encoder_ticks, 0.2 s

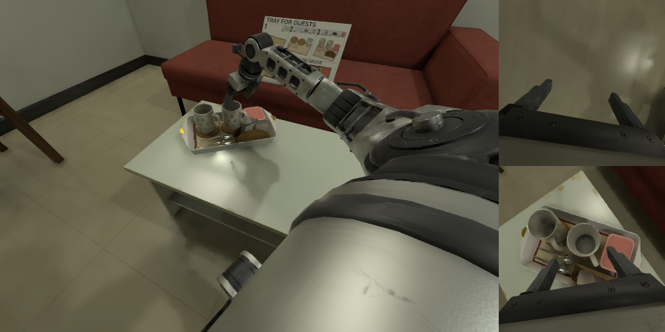R joints 47 54 -27 72 58 -77 0, 575 -474 150, 47 0 -88, 1 -100 1, 90. L joints 39 96 -41 67 97 -75 -7, 350 685 208, 25 8 -97, 34 -94 1, 107. Torso joints 32. Base. Head -45 48. Camera 96 -56 501, 47 -47 -74, -71 -71 0
2580,2660,1743,2867,2707,1175,2045,90,2487,3140,1587,2809,3155,1192,1968,107,32,0,0,2048,1535,2595

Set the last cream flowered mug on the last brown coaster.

2528,2751,1777,3038,2764,1118,2137,90,2488,3140,1588,2809,3155,1191,1968,107,32,0,0,2048,1537,2595
